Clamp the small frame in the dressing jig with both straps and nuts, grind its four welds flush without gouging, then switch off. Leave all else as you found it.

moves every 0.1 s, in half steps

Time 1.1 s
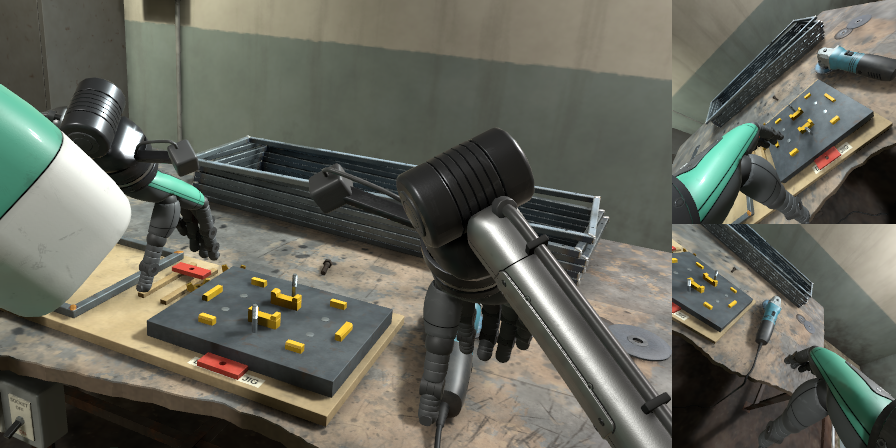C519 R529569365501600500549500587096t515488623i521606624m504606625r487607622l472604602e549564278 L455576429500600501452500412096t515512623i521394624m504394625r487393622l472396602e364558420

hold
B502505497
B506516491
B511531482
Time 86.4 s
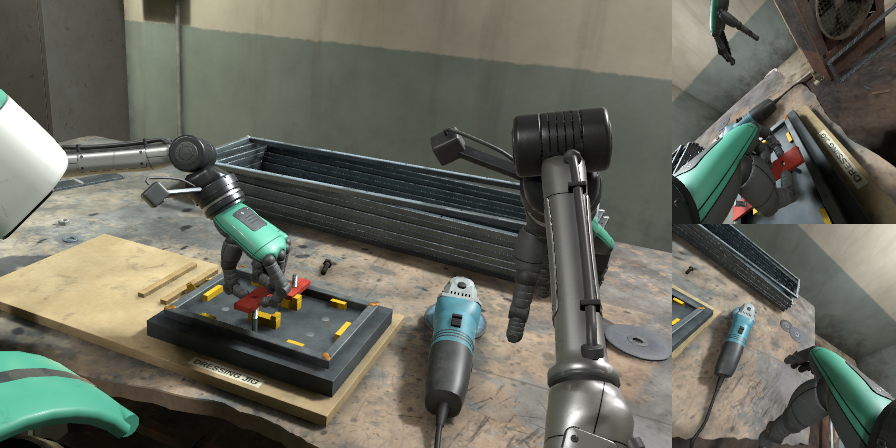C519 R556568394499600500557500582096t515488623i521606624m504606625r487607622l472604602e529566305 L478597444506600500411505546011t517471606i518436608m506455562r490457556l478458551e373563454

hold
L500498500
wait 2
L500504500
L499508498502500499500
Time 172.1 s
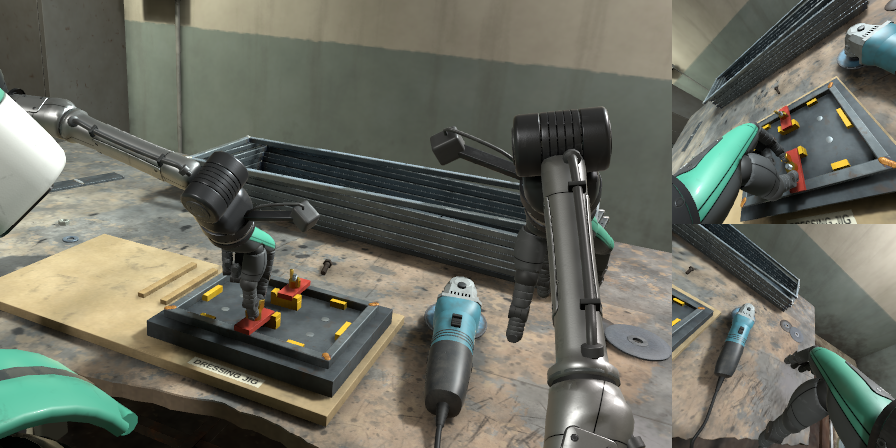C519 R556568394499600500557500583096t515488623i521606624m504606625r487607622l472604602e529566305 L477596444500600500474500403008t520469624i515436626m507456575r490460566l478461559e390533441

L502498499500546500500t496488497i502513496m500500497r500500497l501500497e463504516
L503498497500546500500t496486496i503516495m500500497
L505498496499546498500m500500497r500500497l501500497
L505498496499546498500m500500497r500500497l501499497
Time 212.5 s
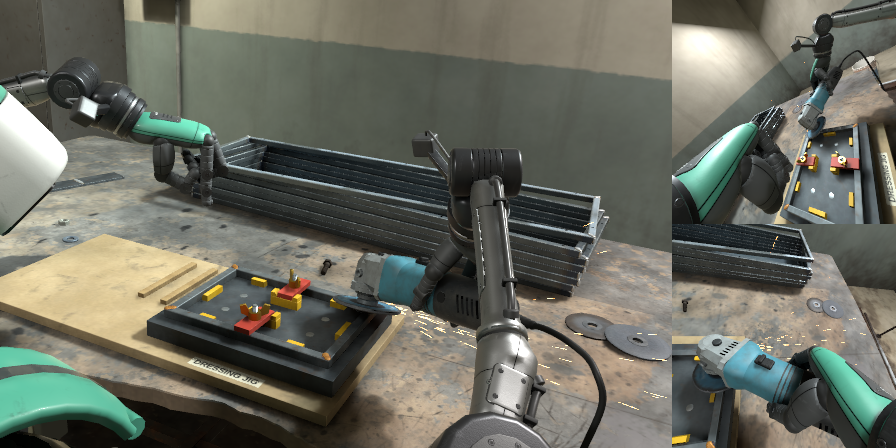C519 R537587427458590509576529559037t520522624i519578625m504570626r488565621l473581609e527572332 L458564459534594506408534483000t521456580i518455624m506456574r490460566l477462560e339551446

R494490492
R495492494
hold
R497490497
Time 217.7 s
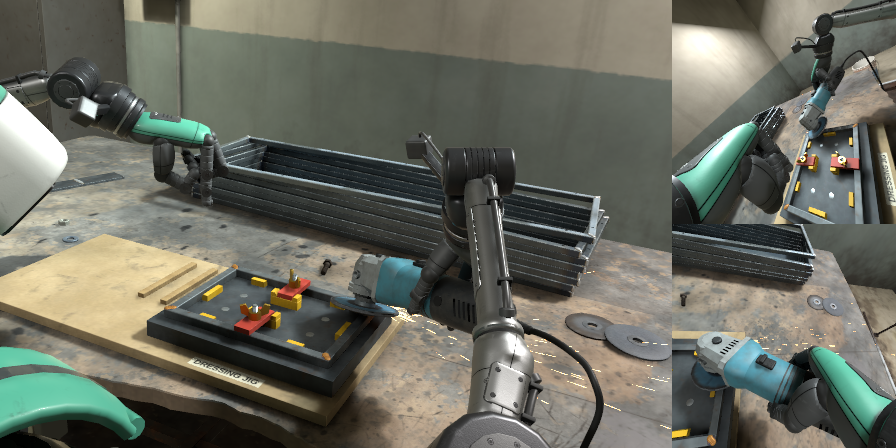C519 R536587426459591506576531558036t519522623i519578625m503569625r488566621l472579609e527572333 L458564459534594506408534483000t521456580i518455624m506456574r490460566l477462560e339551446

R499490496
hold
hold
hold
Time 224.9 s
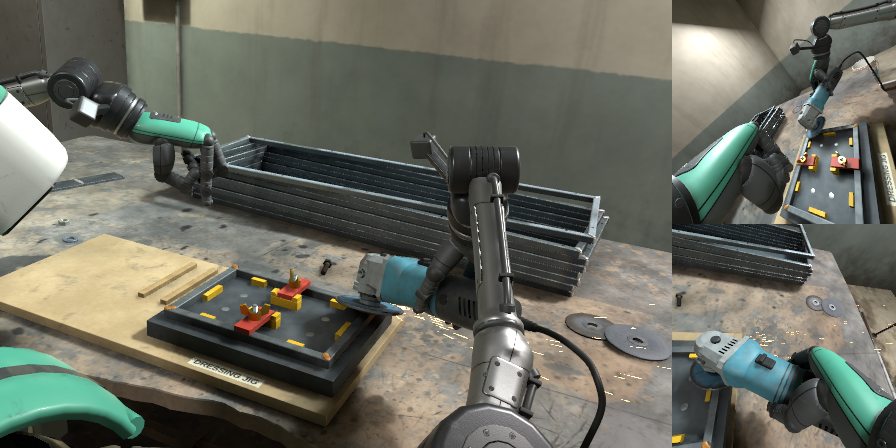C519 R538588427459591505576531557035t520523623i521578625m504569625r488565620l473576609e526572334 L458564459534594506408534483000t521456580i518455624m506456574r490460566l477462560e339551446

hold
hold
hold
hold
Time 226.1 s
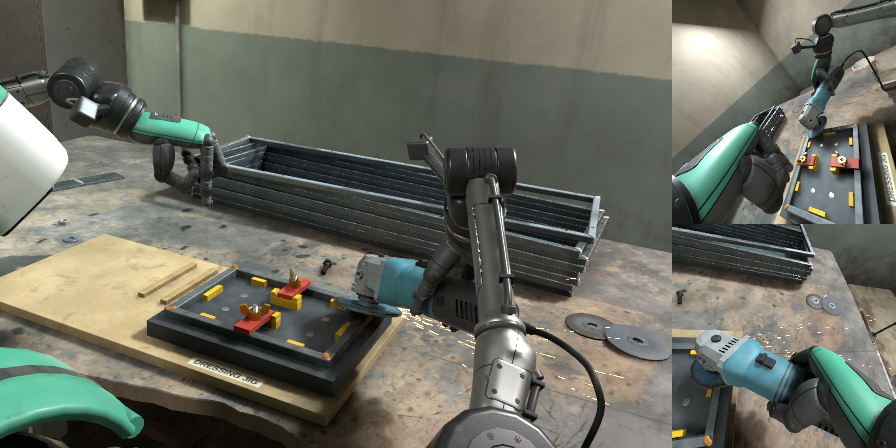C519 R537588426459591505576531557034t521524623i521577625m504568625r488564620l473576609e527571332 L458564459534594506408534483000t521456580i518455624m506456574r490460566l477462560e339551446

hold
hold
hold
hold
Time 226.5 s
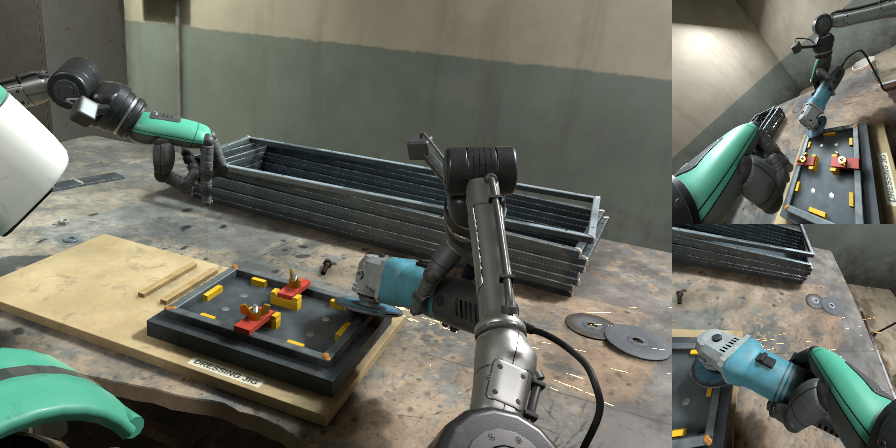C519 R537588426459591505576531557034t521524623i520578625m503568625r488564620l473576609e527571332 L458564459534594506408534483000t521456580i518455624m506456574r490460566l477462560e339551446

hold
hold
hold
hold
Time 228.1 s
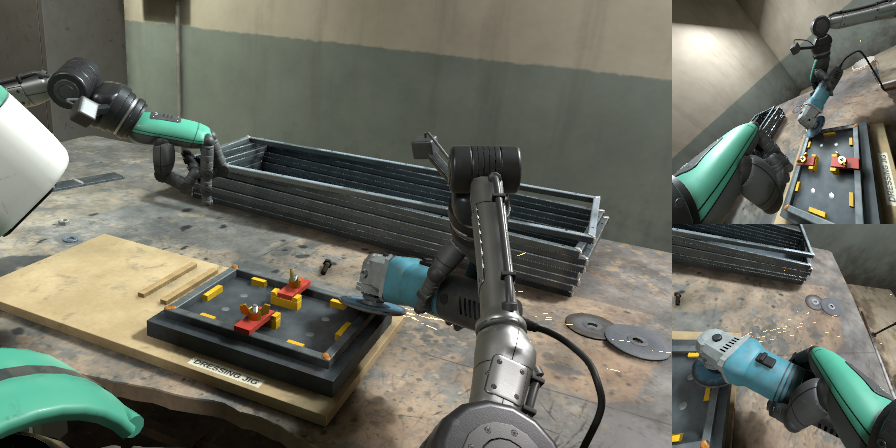C519 R538588427459591505576531557033t520524623i521577625m503567625r488564620l474576609e527571334 L458564459534594506408534483000t521456580i518455624m506456574r490460566l477462560e339551446

hold
R500488497i499469491r500499500
hold
hold
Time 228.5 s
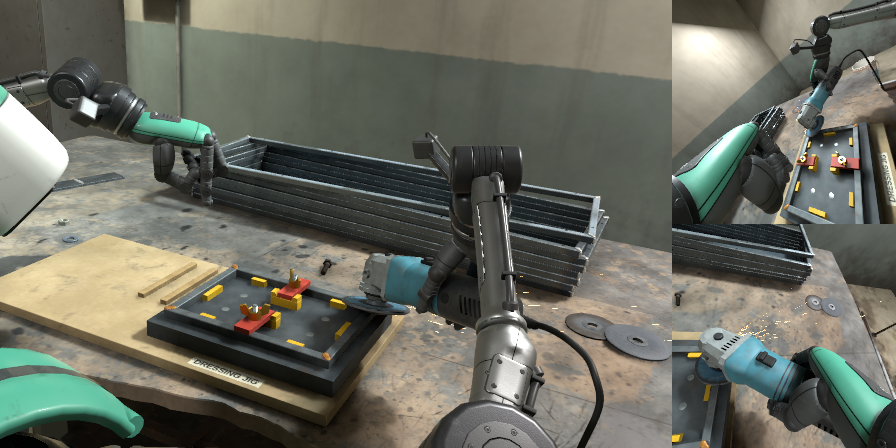C519 R538588427459591504576531557031t521525623i518577625m503566624r488563620l473575609e527571334 L458564459534594506408534483000t521456580i518455624m506456574r490460566l477462560e339551446

Rt500538484m501490496
hold
hold
hold
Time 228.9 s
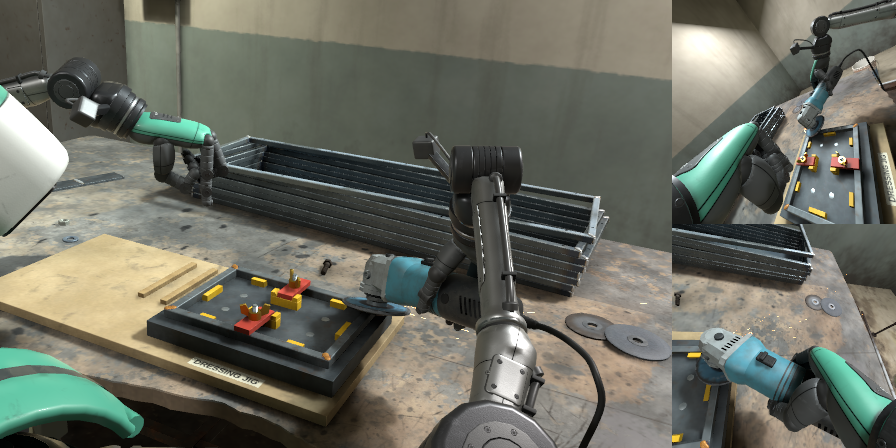C519 R538588427459591505576531557031t521526623i518577625m503567624r488563620l473575609e527571334 L458564459534594506408534483000t521456580i518455624m506456574r490460566l477462560e339551446

hold
hold
hold
Rt499537484l499500500
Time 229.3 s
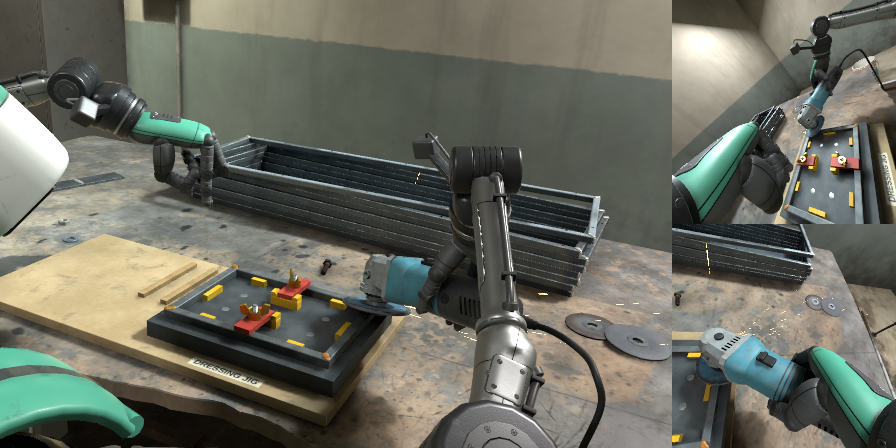C519 R539588427459591505576531557031t521526623i518578625m503567624r488563620l473575609e527571334 L458564459534594506408534483000t521456580i518455624m506456574r490460566l477462560e339551446

hold
hold
hold
R500472497l501498500
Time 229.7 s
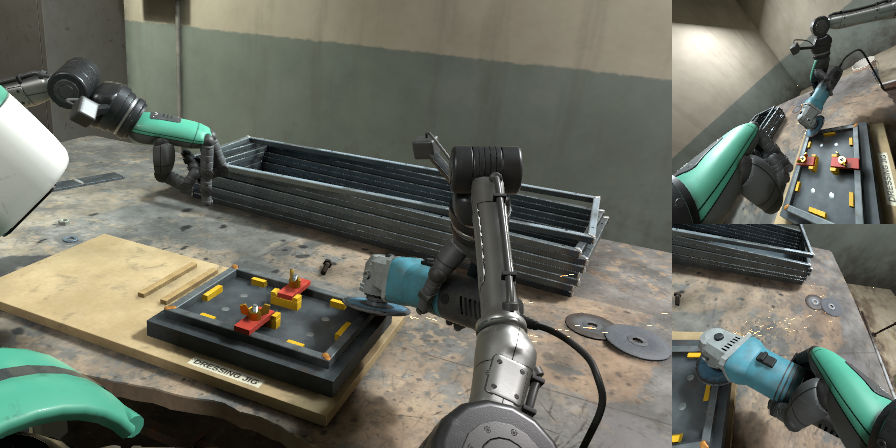C519 R539588427459591505576531557031t520526623i518577625m503567624r487563620l472576609e527571334 L458564459534594506408534483000t521456580i518455624m506456574r490460566l477462560e339551446

R502458496
R506448492
R514450488t499537484r500503501
R521448487t501538483i503471493r500504501l500497500
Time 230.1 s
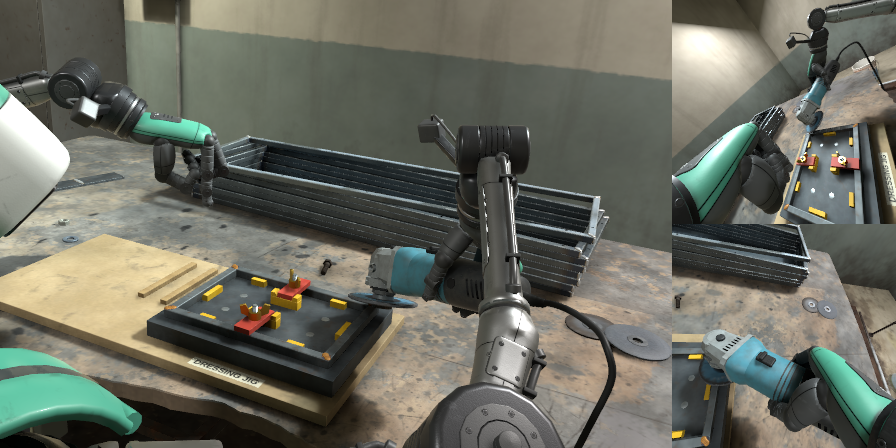C519 R540582426459591503576532557031t520526623i517578625m503566624r488563621l473574609e526568336 L458564459534594506408534483000t521456580i518455624m506456574r490460566l477462560e339551446

R522452486506500500500
R513464491r500499500
R503478495t500538483r500496499l500498500
hold
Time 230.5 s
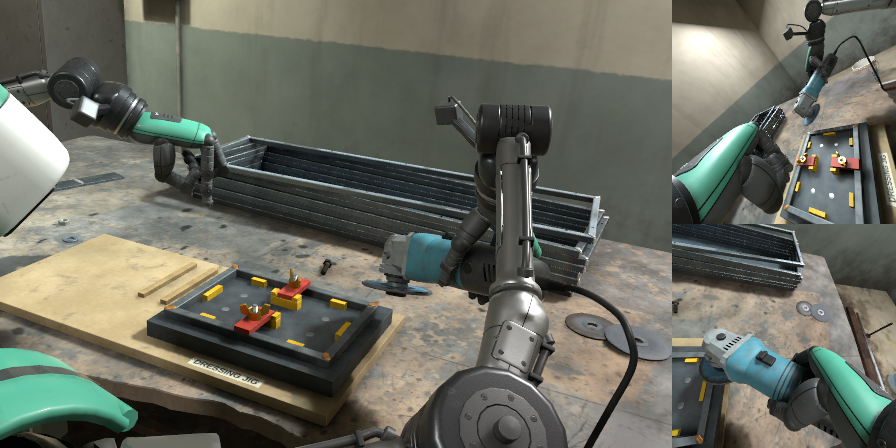C519 R544577424459591503576532557031t521526623i518578625m503567624r488565621l473572609e526565336 L458564459534594506408534483000t521456580i518455624m506456574r490460566l477462560e339551446

Rr500501500l500498500
Rr500504501l500497500
R499484496508500501500
Rr500499500
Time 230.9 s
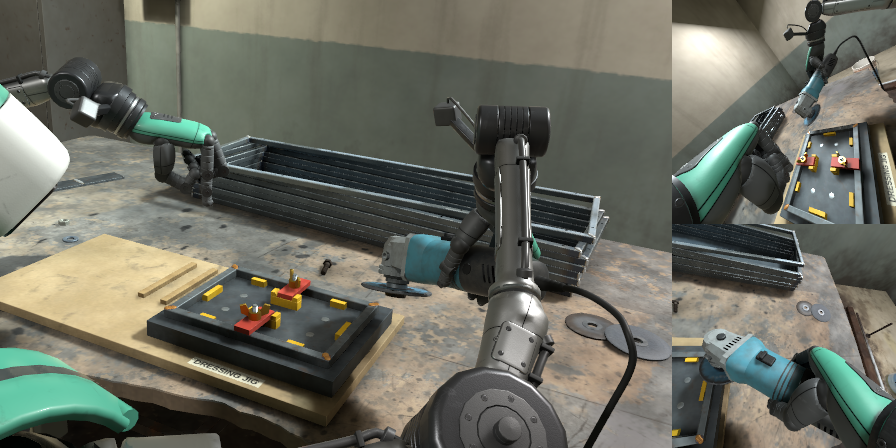C519 R544577424460591504576531557031t521526623i518579625m503567624r487567621l473570609e526566336 L458564459534594506408534483000t521456580i518455624m506456574r490460566l477462560e339551446

Rr500496499l500498500
hold
Rr500501500
Rr500504501
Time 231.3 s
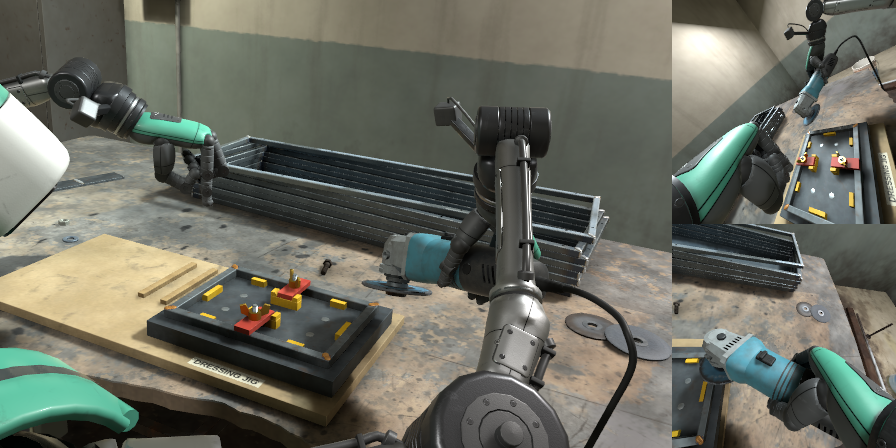C519 R544577424460591505576531557031t521526623i518579625m503566624r487563621l473569609e526566335 L458564459534594506408534483000t521456580i518455624m506456574r490460566l477462560e339551446

hold
Rr500499500
R497484497r500496499
hold
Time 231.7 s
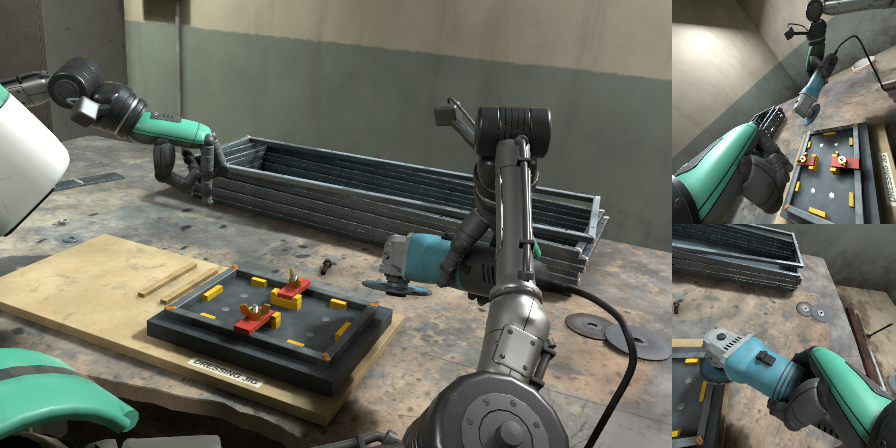C519 R544577424460591505576531557031t521526623i518579625m503566624r487565621l473569609e526566335 L458564459534594506408534483000t521456580i518455624m506456574r490460566l477462560e339551446

Rr500501500
Rr500504501
hold
Rr500499500
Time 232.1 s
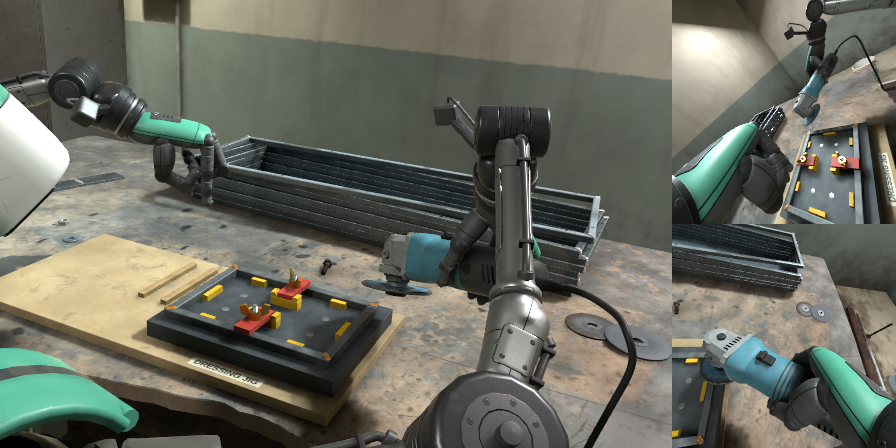C519 R543577424460591505576531557031t521526623i518579625m503566624r487567621l473569609e526566335 L458564459534594506408534483000t521456580i518455624m506456574r490460566l477462560e339551446

Rr500496499
hold
Rr500501500
Rr500504501
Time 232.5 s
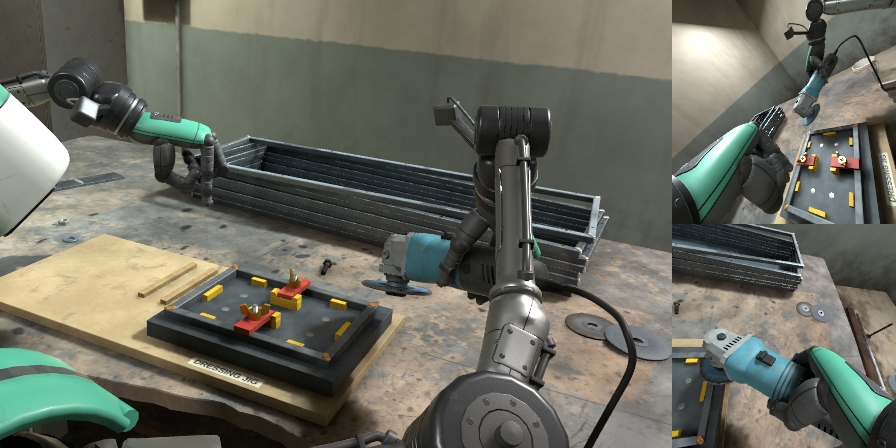C519 R543577424460591505576531557031t521526623i518579625m503566624r487563621l473569609e526566335 L458564459534594506408534483000t521456580i518455624m506456574r490460566l477462560e339551446

hold
Rr500499500
Rr500496499
hold
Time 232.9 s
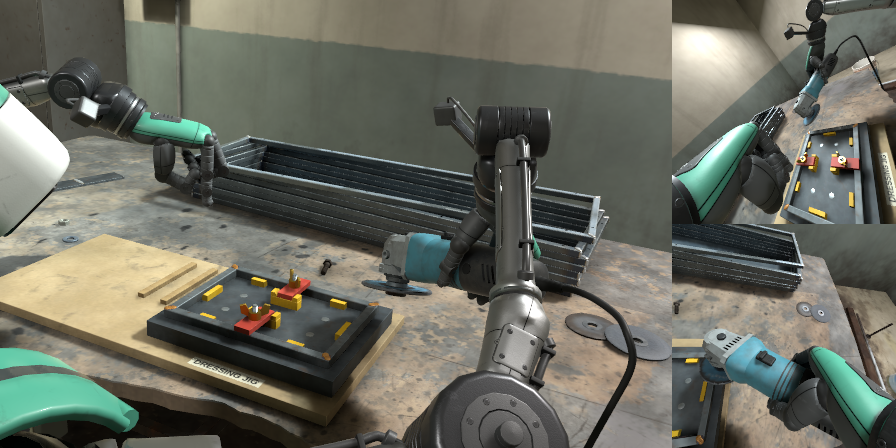C519 R543577424460591505576531557031t521526623i518579625m503566624r487565621l473569609e526566335 L458564459534594506408534483000t521456580i518455624m506456574r490460566l477462560e339551446

Rr500502500
hold
hold
Rt499538482r500497499
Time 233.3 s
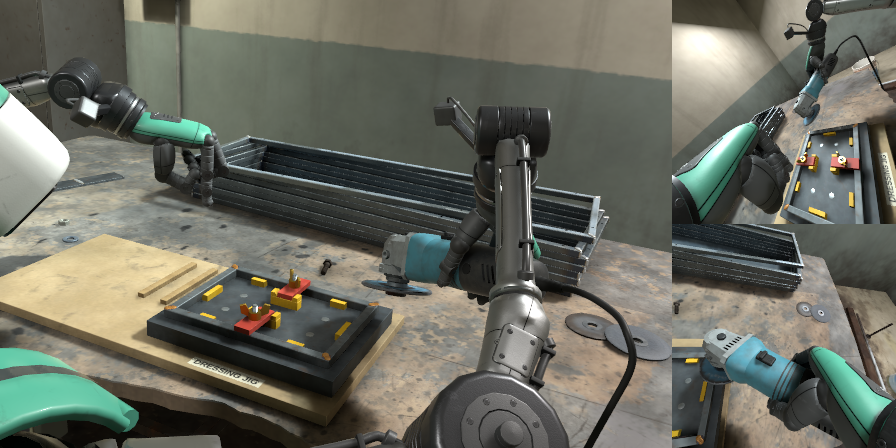C519 R543577424460591505576531557031t521526623i518579625m503566624r487566621l473569609e526566335 L458564459534594506408534483000t521456580i518455624m506456574r490460566l477462560e339551446

Rr501495499
hold
Rr500501501
Rr499505501
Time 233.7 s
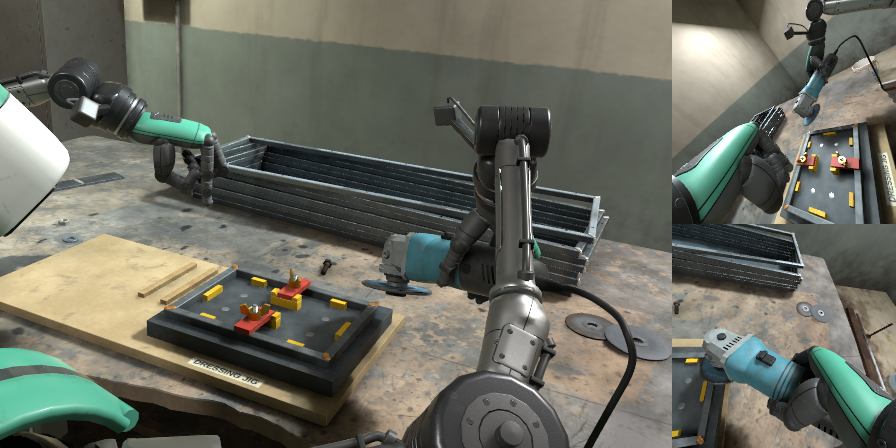C519 R543577424460591505576531557031t521526623i518579625m503566624r488563621l473569609e526566335 L458564459534594506408534483000t521456580i518455624m506456574r490460566l477462560e339551446

hold
hold
Rr501495499
hold
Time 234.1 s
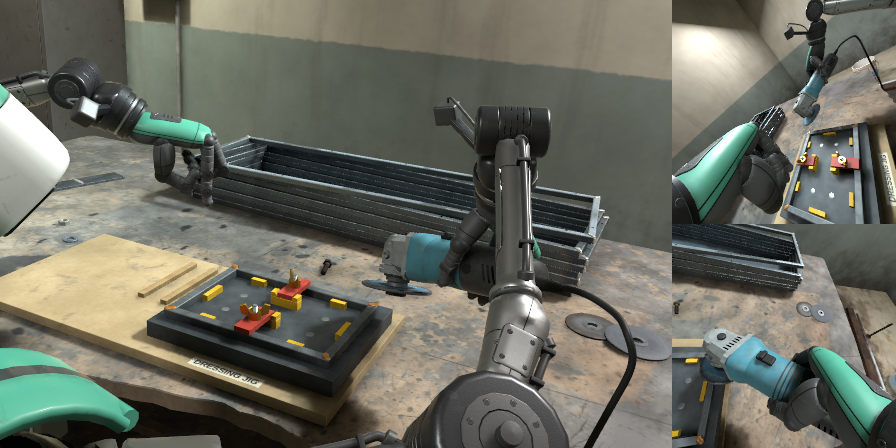C519 R543577424460591505576531557031t521526623i518579625m503567624r487566621l473569609e526566335 L458564459534594506408534483000t521456580i518455624m506456574r490460566l477462560e339551446

hold
Rr500504501l501500500
hold
hold
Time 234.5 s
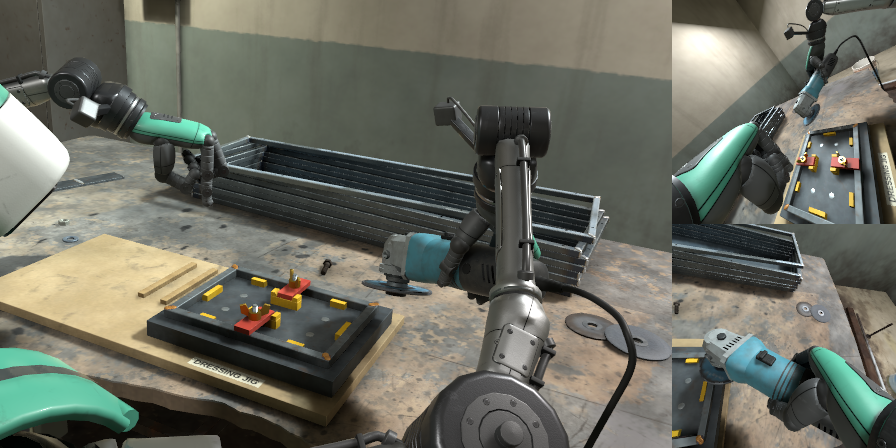C519 R543577424460591505576531557031t521526623i518579625m503567624r488566621l473569609e526566335 L458564459534594506408534483000t521456580i518455624m506456574r490460566l477462560e339551446

Rt499538483r500498499l500499500
Rr500495499l499499500
hold
Rr500499500
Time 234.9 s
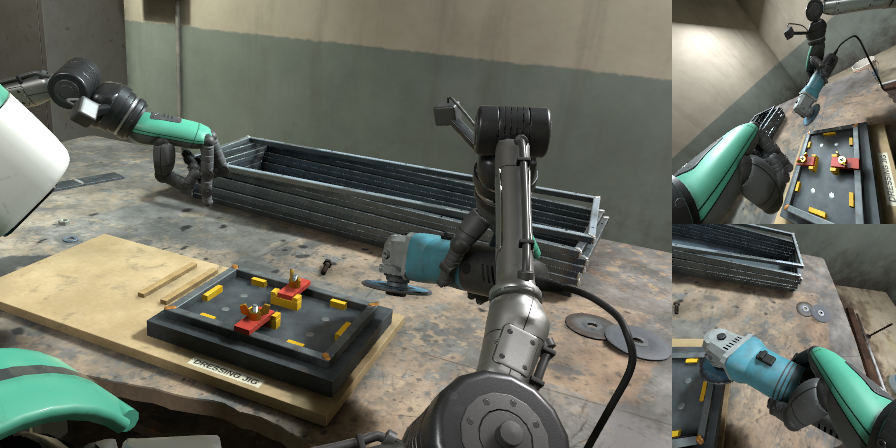C519 R543577424460591505576531557031t521526623i518579625m503567624r488563621l473569609e526566335 L458564459534594506408534483000t521456580i518455624m506456574r490460566l477462560e339551446

Rr500505501
hold
Rr500502500
Rr500495499
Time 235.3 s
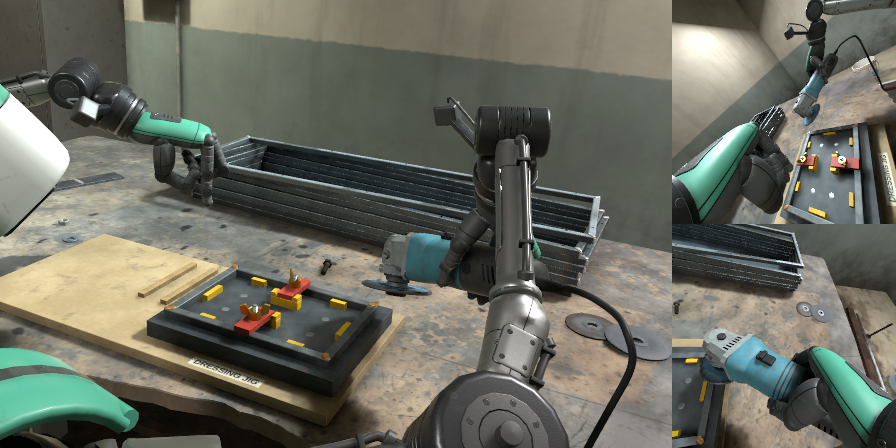C519 R543577424460591505576531557031t521526623i518579625m503567624r488567621l473569609e526566335 L458564459534594506408534483000t521456580i518455624m506456574r490460566l477462560e339551446

hold
hold
Rr500504501
hold
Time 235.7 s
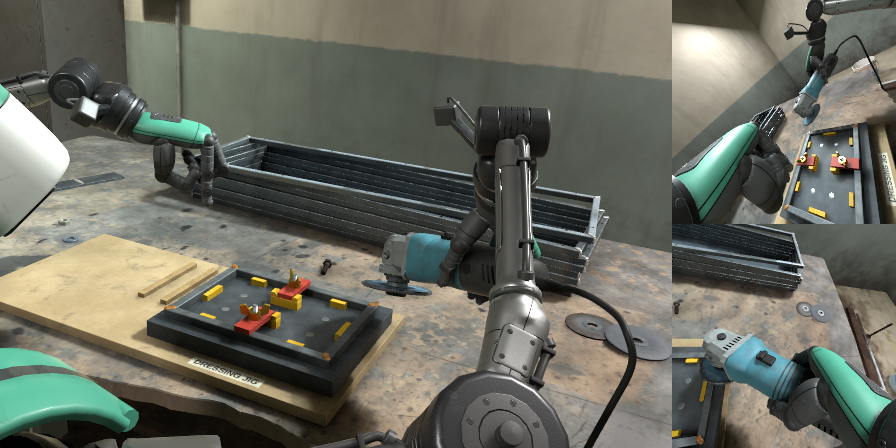C519 R543577424460591505576531557031t521526623i518579625m503567624r488563621l473569609e526566335 L458564459534594506408534483000t521456580i518455624m506456574r490460566l477462560e339551446

hold
Rr500499499
Rr500496499
hold
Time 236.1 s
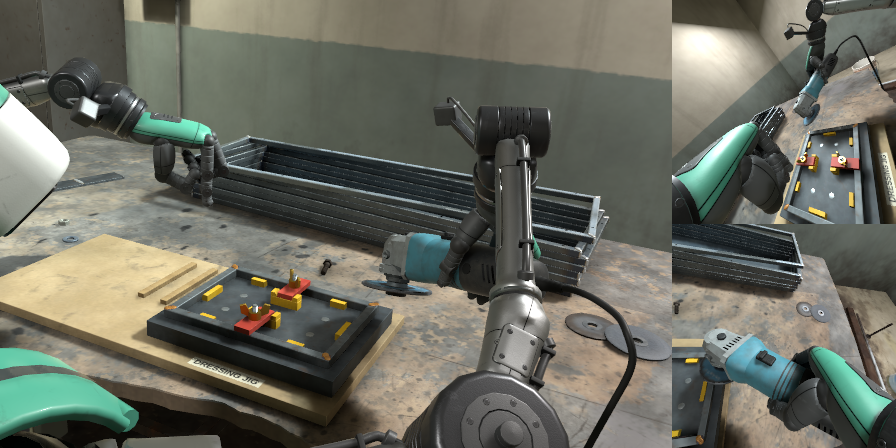C519 R543577424460591505576531557031t521526623i518579625m503567624r488565621l473569609e526566335 L458564459534594506408534483000t521456580i518455624m506456574r490460566l477462560e339551446

hold
Rr500503501
hold
hold
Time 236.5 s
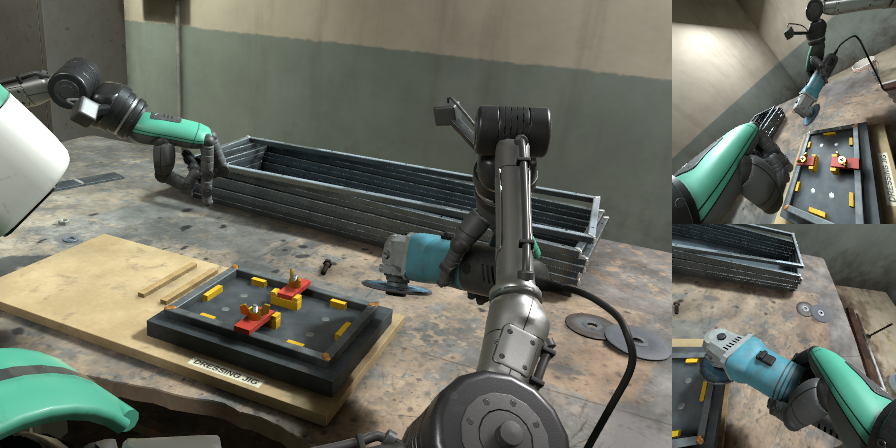C519 R543577424460591505576531557031t521526623i518579625m503567624r488565621l473569609e526566335 L458564459534594506408534483000t521456580i518455624m506456574r490460566l477462560e339551446

Rt498538483r500500499
hold
Rr500497499
Rr500496499
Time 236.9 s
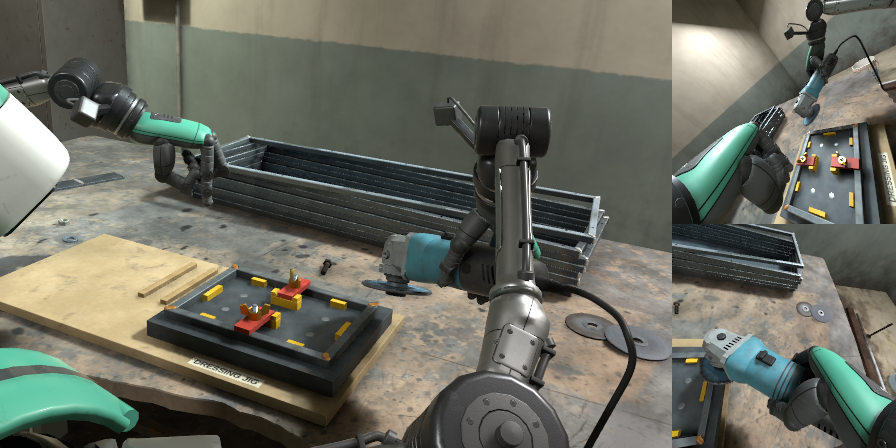C519 R543577424460591505576531557031t521526623i518579625m503567624r488565620l473569609e526566335 L458564459534594506408534483000t521456580i518455624m506456574r490460566l477462560e339551446

hold
Rr500500501l501499500
Rr500503501
hold
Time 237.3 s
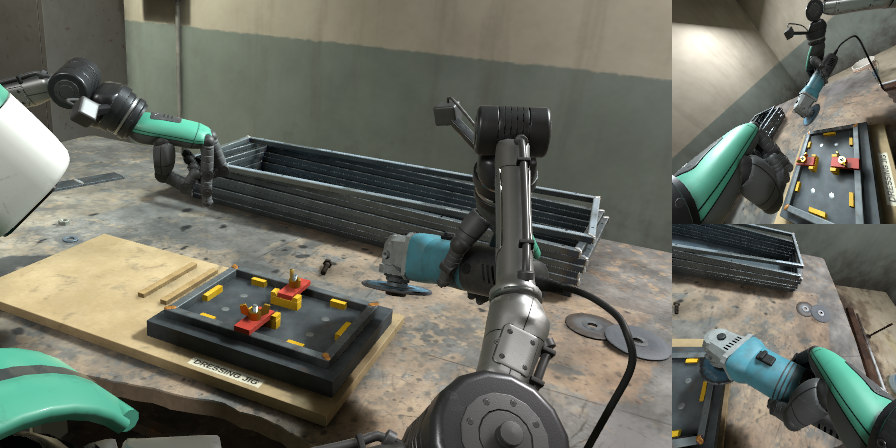C519 R543577424460591505576531557031t521526623i518579625m503567624r488564621l473569609e526566335 L458564459534594506408534483000t521456580i518455624m506456574r490460566l477462560e339551446

Rr500504501l500499500
Rr500499500
Rr500497499l499499500
hold
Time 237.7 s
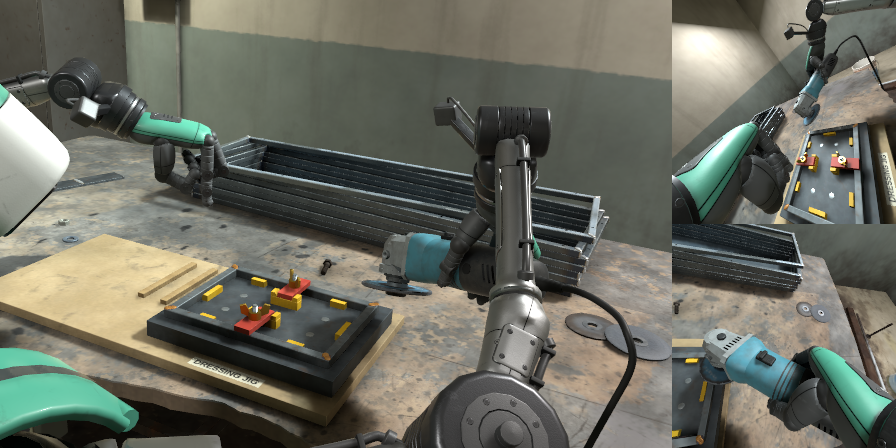C519 R543577424460591505576531557031t521526623i518579625m503567624r488565621l473569609e526566335 L458564459534594506408534483000t521456580i518455624m506456574r490460566l477462560e339551446

Rr500501500
hold
hold
Rr500498500
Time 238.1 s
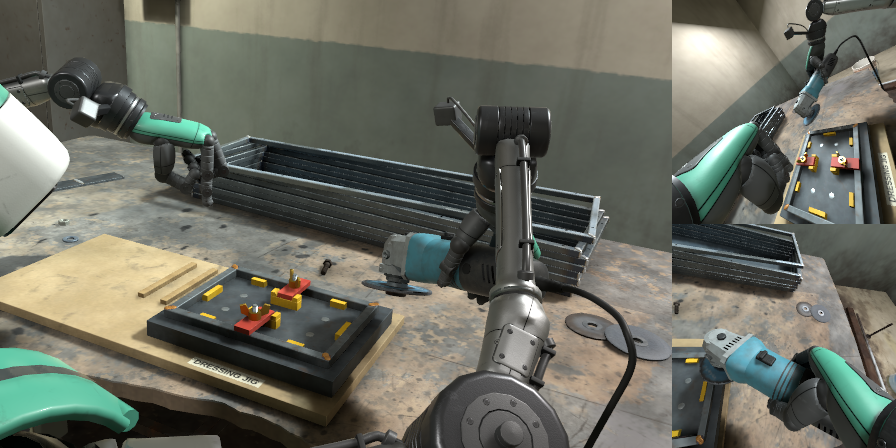C519 R543577424460591505576531557031t521526623i518579625m503567624r488565621l472568609e526566335 L458564459534594506408534483000t521456580i518455624m506456574r490460566l477462560e339551446

hold
hold
Rr500504501
hold
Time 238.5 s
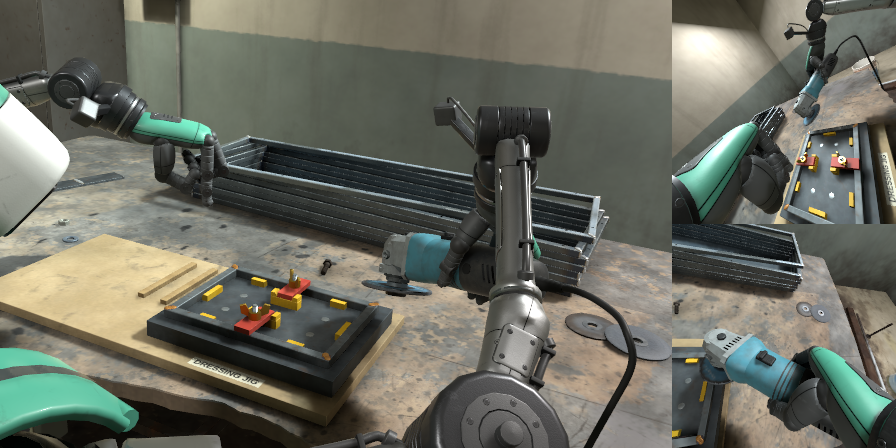C519 R543577424460591505576531557031t521526623i518579625m503567624r488564621l472568609e526566335 L458564459534594506408534483000t521456580i518455624m506456574r490460566l477462560e339551446

hold
Rr500498499l501500500
Rr500495499
R492494499507496505500
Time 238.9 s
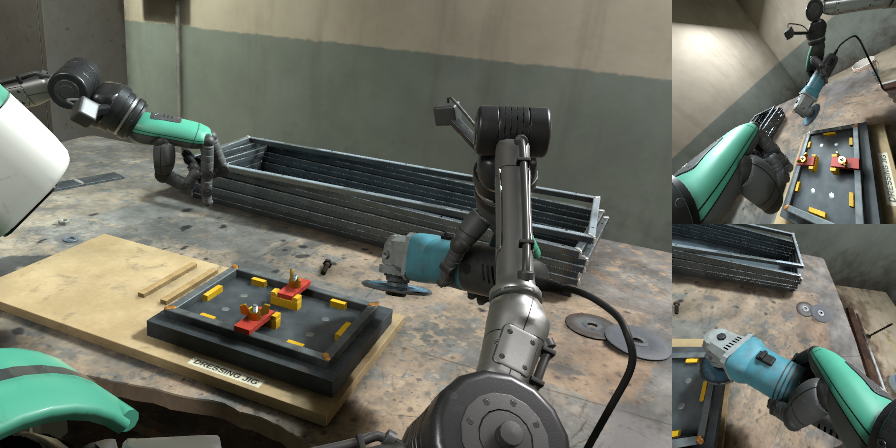C519 R543577424460591505576531557031t521526623i518579625m503567624r488565621l473569609e526566335 L458564459534594506408534483000t521456580i518455624m506456574r490460566l477462560e339551446

R478510505508492512500r500499500l500499500
R471522509509490516500r500504501l499499500
R471524509509488516500
R478518505509492513500t500538483l500498500
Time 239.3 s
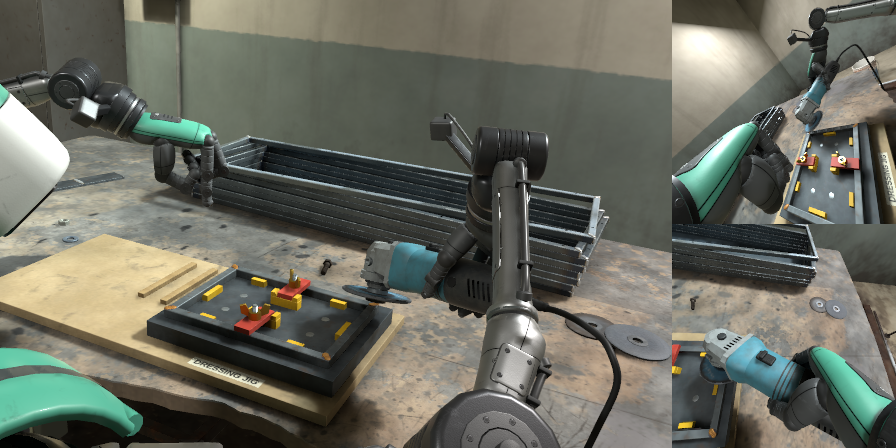C519 R539583426452587504570536562031t521526623i518579625m503567624r488566622l473569609e526570335 L458564459534594506408534483000t521456580i518455624m506456574r490460566l477462560e339551446

R486510502506496508500r500499499l500499500
R494502500
R499496498r500497499
R500494497r500496499
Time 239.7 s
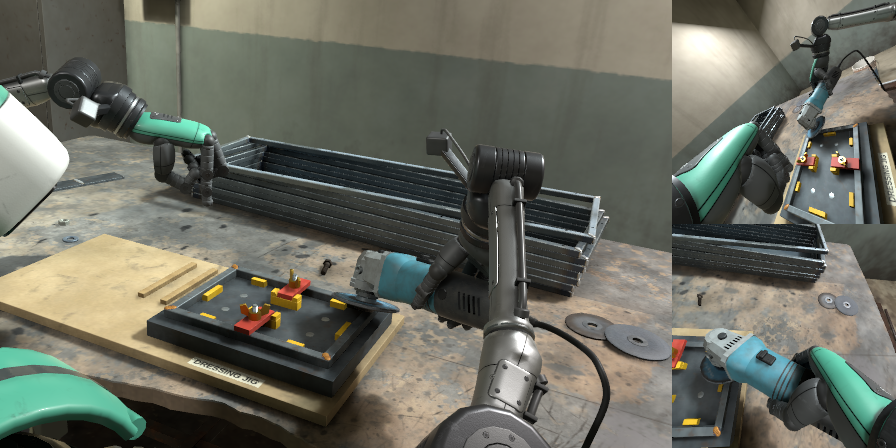C519 R537587427449586503568537563031t522526623i517579625m503567624r488565621l473568609e526572335 L458564459534594506408534483000t521456580i518455624m506456574r490460566l477462560e339551446

R500492497504500502500
R499490496503500500500r500501500
R499488496500500500500r500504501
R499488496499500498500
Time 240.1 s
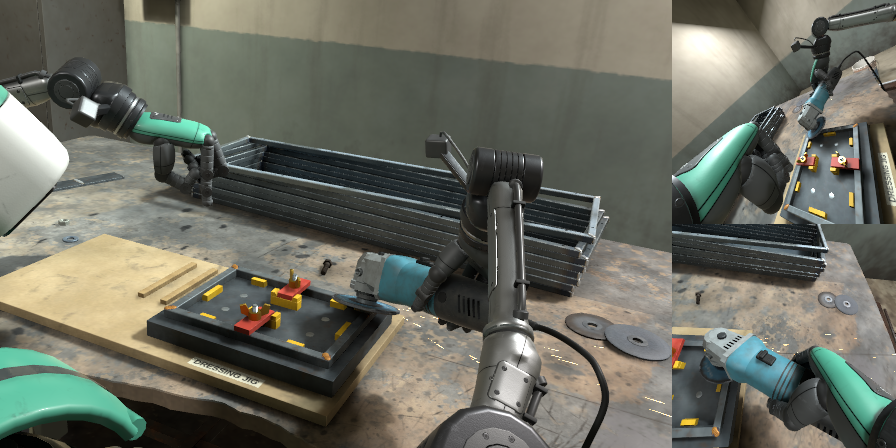C519 R537588427450586502568538563031t522526623i518579625m503567624r488564621l473568609e526572335 L458564459534594506408534483000t521456580i518455624m506456574r490460566l477462560e339551446

R500490497499500498500r500499500
R499490498497498500500r500496499
R499490498496498498500
R499490498496500498500r500501500
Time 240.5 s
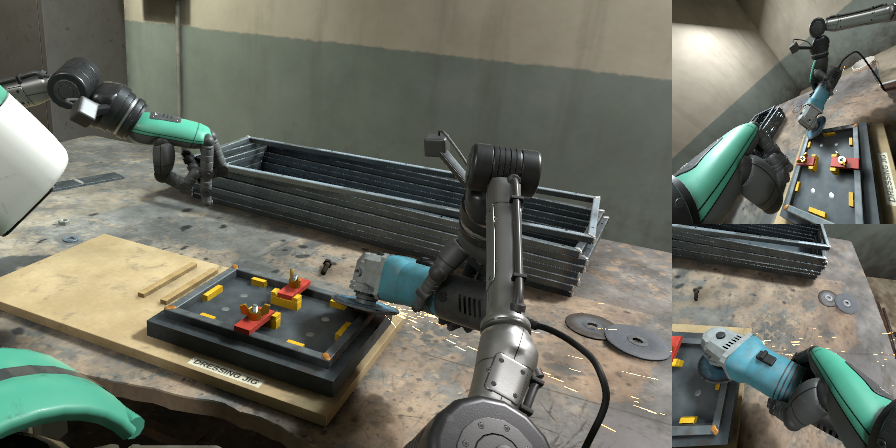C519 R537588427450587499568539562031t522526623i518578625m503566624r488563620l472569609e526572337 L458564459534594506408534483000t521456580i518455624m506456574r490460566l477462560e339551446

Rr500504501
R500490497499500498500
R500490497499500498500r500498500l501499500
R502490499r500495499
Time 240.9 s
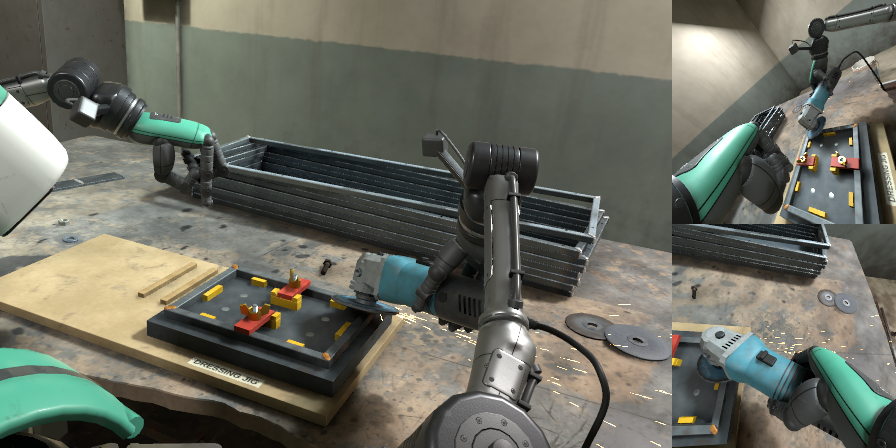C519 R537588427451587498568540562031t521526623i519578625m504566624r488566621l472569609e526571337 L458564459534594506408534483000t521456580i518455624m506456574r490460566l477462560e339551446

Ri501471493r500497499
R502490499r500504501l501498500
hold
Rr500502500
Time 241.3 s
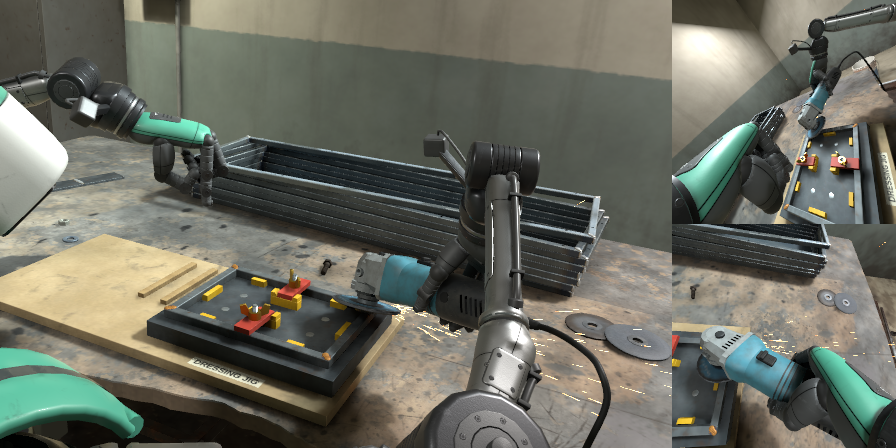C519 R537588427451587498568540561030t521527623i519578625m504566624r488566621l473569609e526571337 L458564459534594506408534483000t521456580i518455624m506456574r490460566l477462560e339551446

Rr500497499
Rr500495499
hold
Rr500501500
